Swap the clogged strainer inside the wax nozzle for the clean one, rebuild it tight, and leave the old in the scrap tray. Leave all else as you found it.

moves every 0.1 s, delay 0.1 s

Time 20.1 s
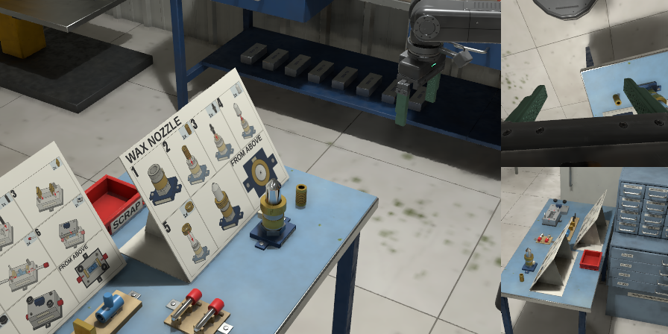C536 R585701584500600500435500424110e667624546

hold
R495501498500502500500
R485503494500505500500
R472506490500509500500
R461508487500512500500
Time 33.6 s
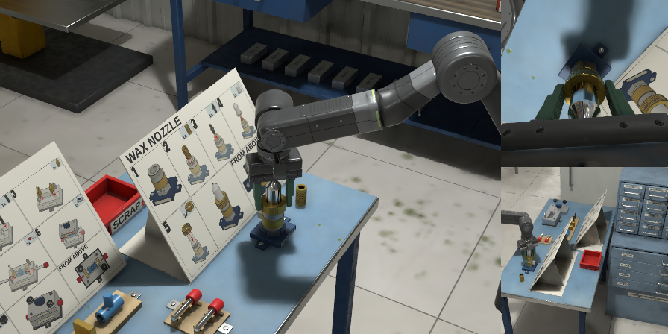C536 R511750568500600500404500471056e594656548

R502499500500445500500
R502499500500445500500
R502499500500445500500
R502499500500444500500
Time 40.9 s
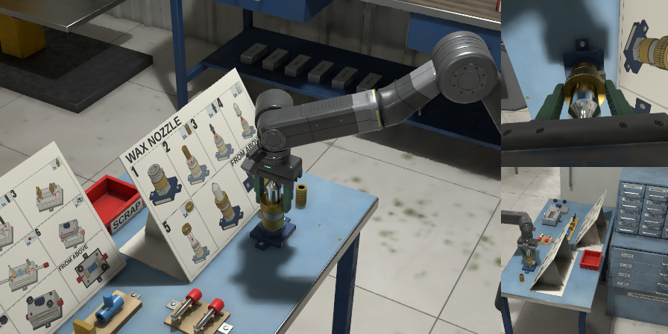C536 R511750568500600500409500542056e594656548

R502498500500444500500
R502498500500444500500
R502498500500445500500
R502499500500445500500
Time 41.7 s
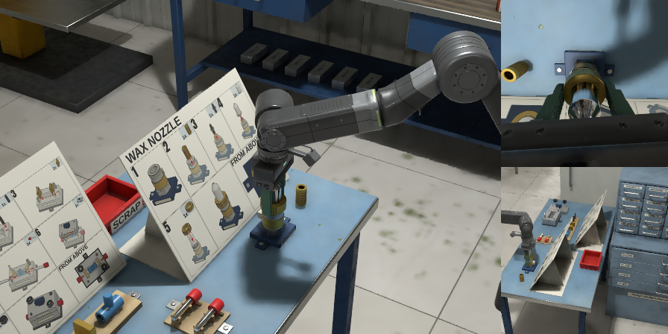C536 R511750568500600500468500405056e595655548

R502498500500445500500
R502499500500445500500
R502499500500445500500
R502498500500445500500
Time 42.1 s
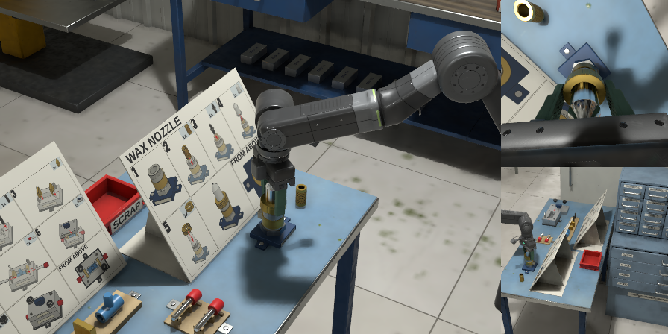C536 R511749568500600500548500412056e595655548

R502498500500445500500
R502498500500445500500
R502498500500445500500
R502499500500445500500
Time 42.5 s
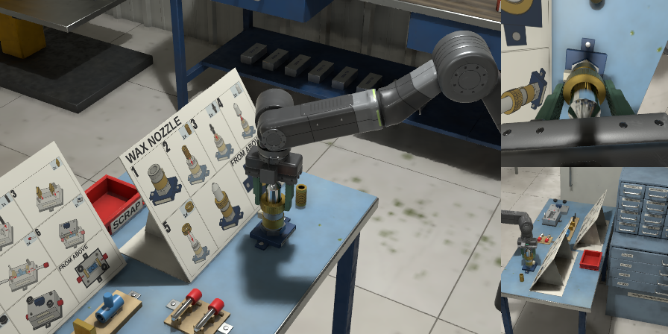C536 R511749568500600500597500477056e595655548

R502499500500444500500
R502498500500444500500
R502498500500445500500
R502498500500445500500
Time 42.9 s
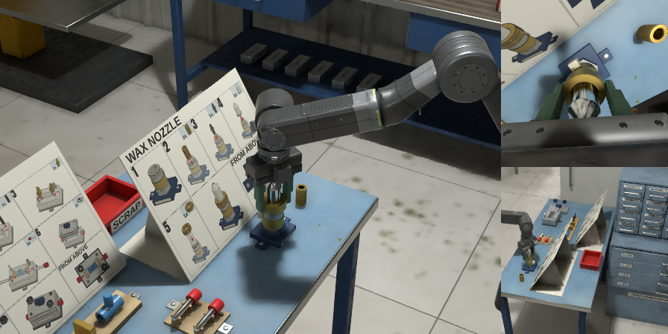C536 R511749568500600500587500549056e595655548

R501498500500449500514
R501499500500468500500
hold
hold
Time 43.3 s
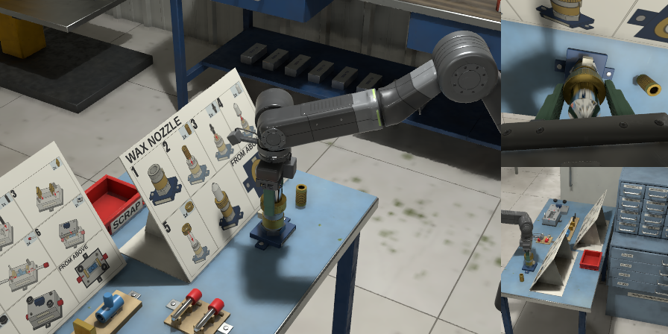C536 R511749568500600500527500596056e595655548

R501499500500500500500
hold
R502499501500504500500
R502499501500523500500
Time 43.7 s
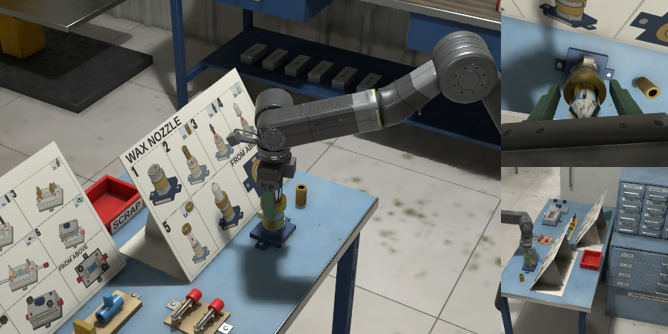C536 R511749568500600500525500597070e594656548

R501499500500544500500
R501499500500554500500
R501499500500555500500
R502498500501555500500
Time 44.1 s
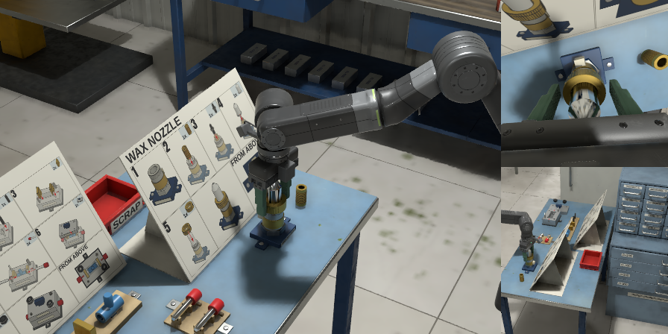C536 R511749568500600500572500569070e594656548

R501498500501555500500
R501499500500555500500
R501500500500555500500
R502499500500555500500
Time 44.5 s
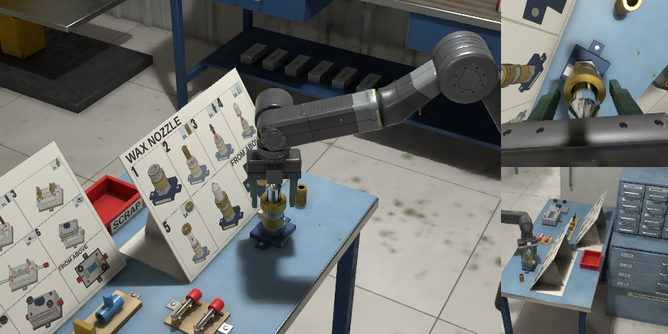C536 R511749568500600500600500493070e594655548

R502499500500555500500
R501499500500555500500
R501499500500555500500
R501499500500555500500
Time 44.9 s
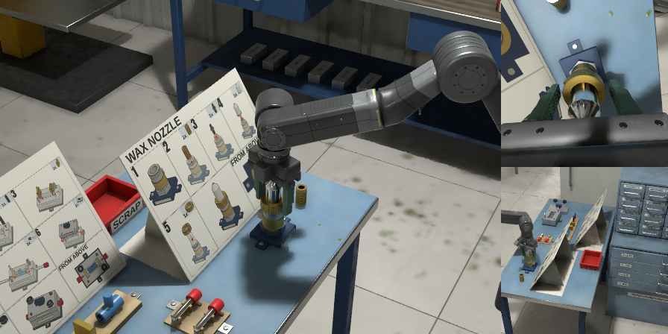C536 R511749568500600500561500421070e594656548

R501499500500555500500
R501499500500555500500
R502499500500555500500
R502499500500555500500
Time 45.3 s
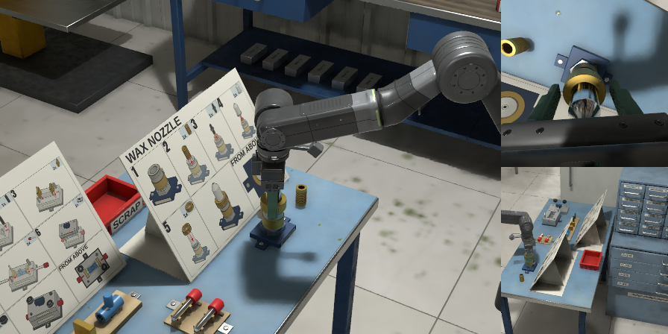C536 R511749568500600500482500402070e594656548

R501499500500555500500
R501499500500555500500
R501499500500555500500
R501498500501555500500
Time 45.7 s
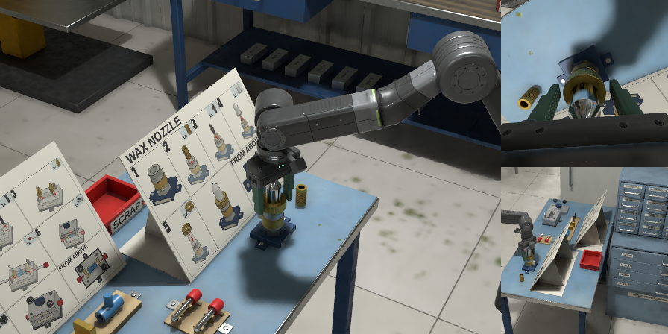C536 R511749568501600500415500447070e594656548

R501498501501551500500
R501499500500532501500
hold
R502499500500502500500
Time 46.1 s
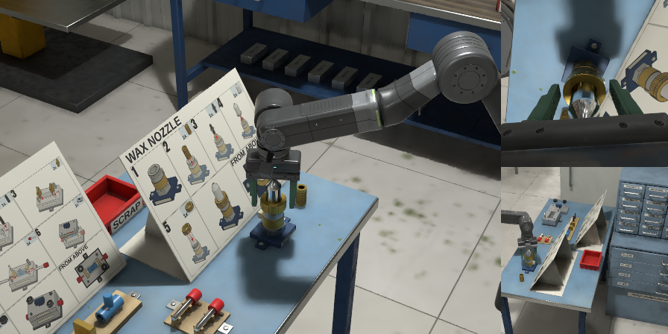C536 R511749568500600500401500513070e595655548

R502499500500500500460
R501499500500500500460
R501499500500500500460
R501499500500500500460
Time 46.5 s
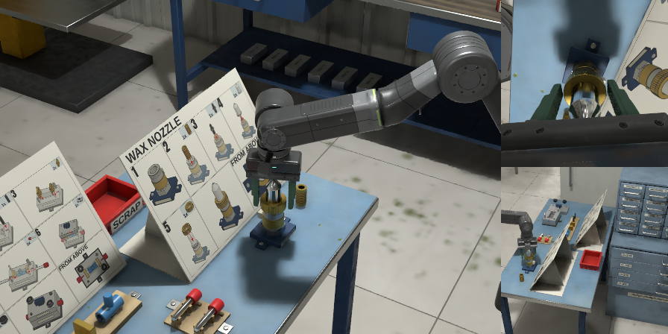C536 R511749568500600500401500515055e595655548

R502499500500500500490
R502499500500500500490
R502499500500496500490
R502499500500476500500
R502499500500456500500
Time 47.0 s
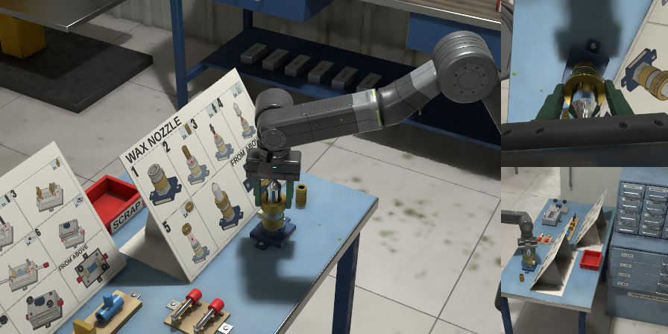C536 R511749568500600500400500508055e595655548

R502499500500447500500
R502499500500445500500
R502499500500444500500
R502499500500444500500
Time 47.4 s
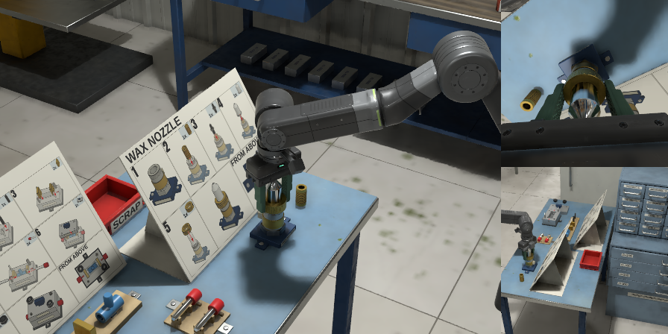C536 R511749568500600500418500443055e595655548

R502499500500445500500
R501499500500445500500
R501499500500444500500
R501499500500444500500
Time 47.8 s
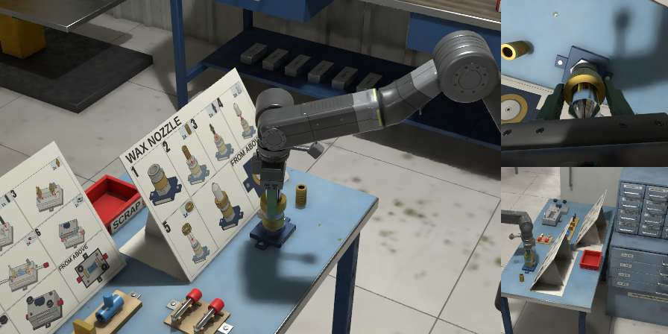C536 R511749568500600500498500400055e595655548

R501499500500445500500
R502499500500445500500
R502498500500445500500
R502498500500445500500
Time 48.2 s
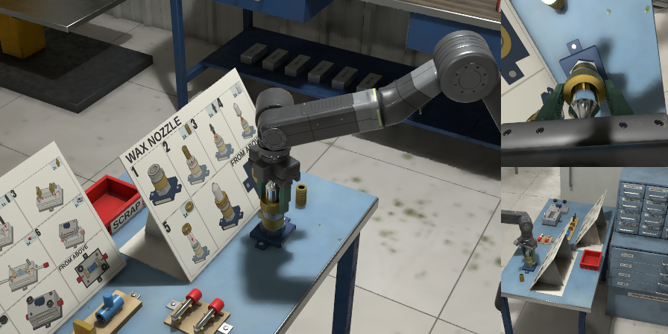C536 R511749568500600500573500432055e595655548

R501497500500445500500
R501496500500449500500
R501496500500468500500
hold
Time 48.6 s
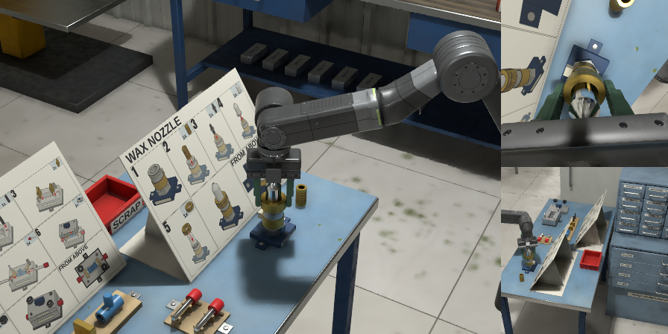C536 R511749568500600500600500496055e595655548

hold
hold
R502487500500504500500
R502475500500509500500
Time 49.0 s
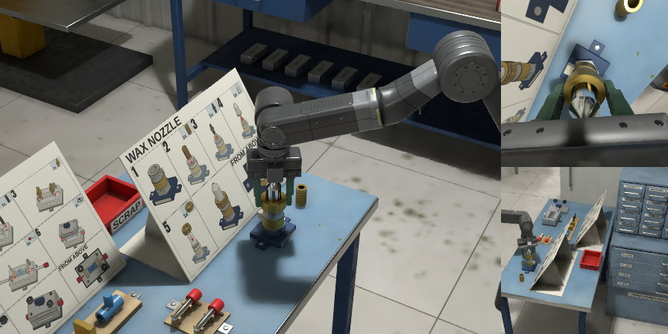C536 R511748568501600500600499505055e595655548

R501464500500513501500
R501458500500516500500
R500457498500516500500
R498463493500515500500
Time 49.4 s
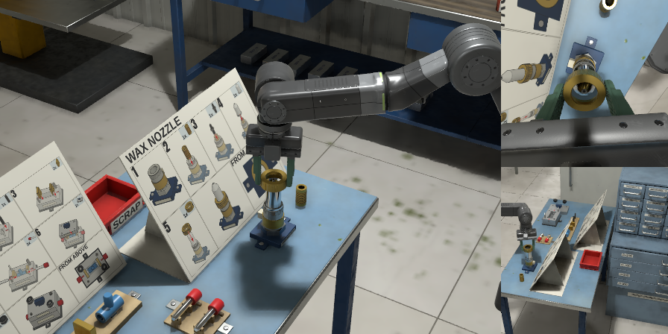C536 R511734568500600500599500487055e598652548

R495479483500515500500
R491496475500515500500
R489513470500515500500
R488523469500516500500
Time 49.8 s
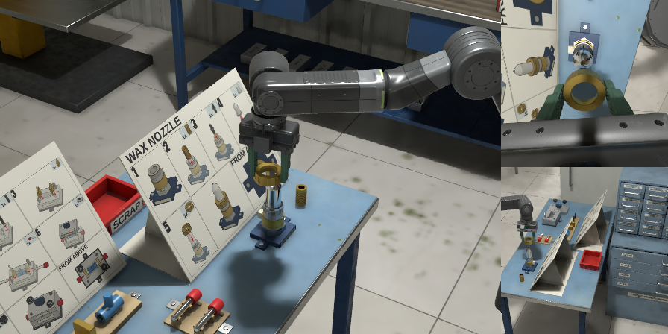C536 R508725561500600500593500465055e598652545

R490530471500517500500
R491533474500518501500
R492536478500518501500
R493537481500517500500
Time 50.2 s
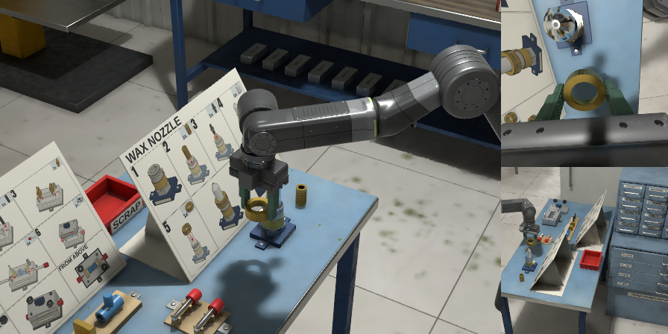C536 R502740547500600500579500439055e593658539

R495539484499517500500
R497539487499517501500
R499533493500514501500
R500523497500510500500
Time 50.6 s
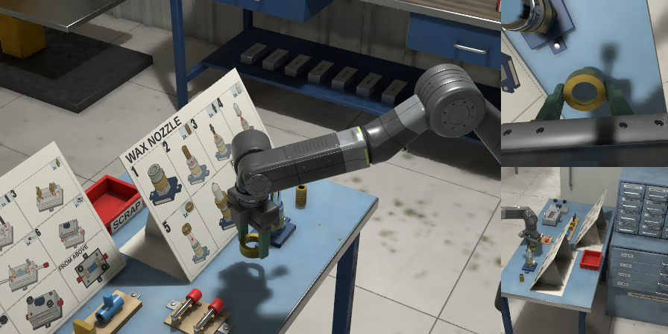C536 R500758541500600500561500421055e587665535

R501512499500506500500
hold
hold
hold
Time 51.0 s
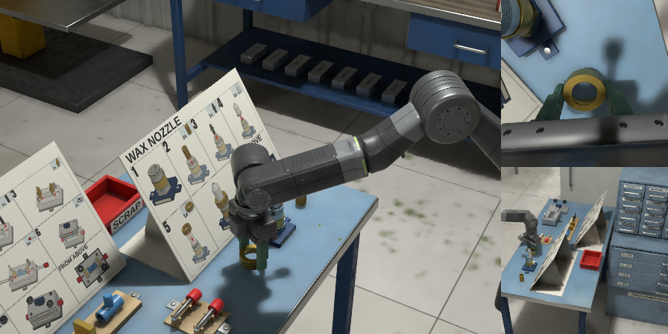C536 R500763540500600500555500416055e585668534

R500508500
R500516500
R501513501
R501504501500500501519
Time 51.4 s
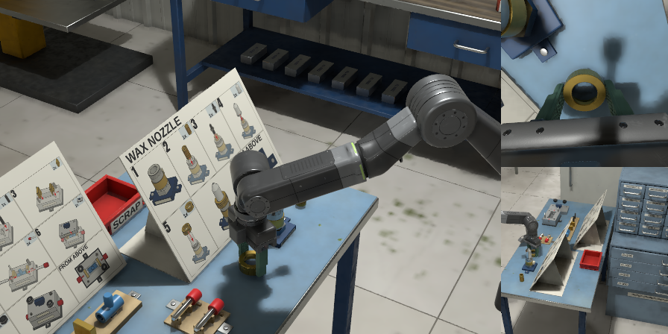C536 R499768540501600500555500416055e583669534

R501500500
hold
hold
hold
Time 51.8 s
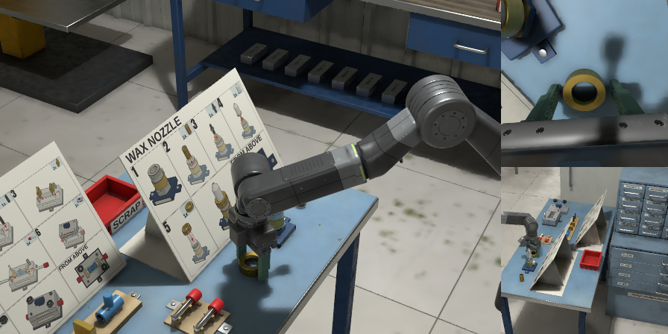C536 R499769540500600500555500416074e583670534

hold
R502497500
R502487500
R502475501500500500479
R503462507
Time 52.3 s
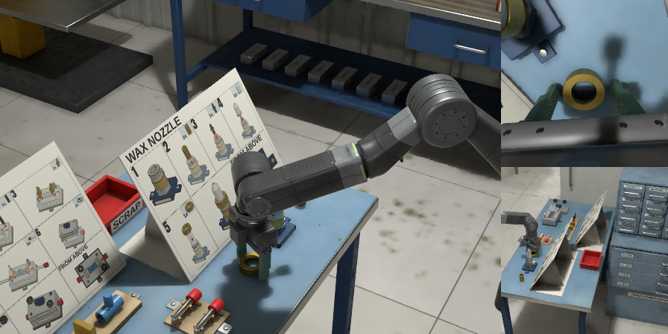C536 R500767540500600500555500416074e584669534

R506455514
R510452521
R513454526
R514457530
